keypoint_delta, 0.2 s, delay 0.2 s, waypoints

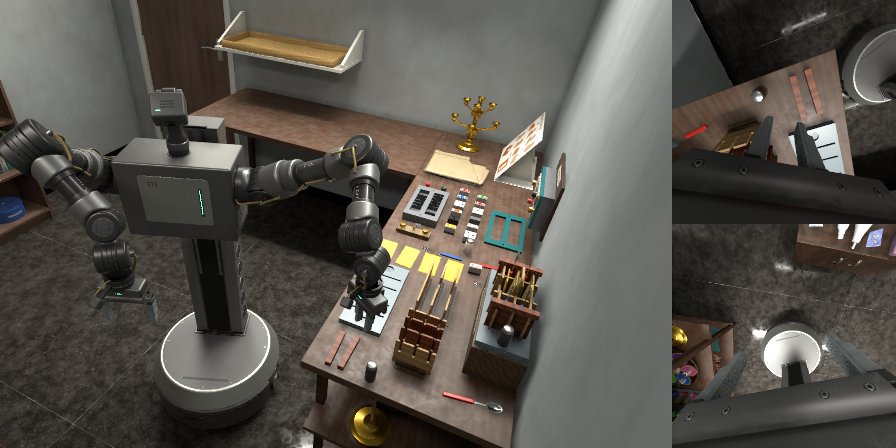R -496 902 785, 0 100 0, -100 0 4, 110. L 126 881 777, 0 100 0, -55 0 83, 30. Base. Camera 1063, 3 58 81, 100 -6 0

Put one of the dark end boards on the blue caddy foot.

R500499500 L596524520527500507475499491 B500500500
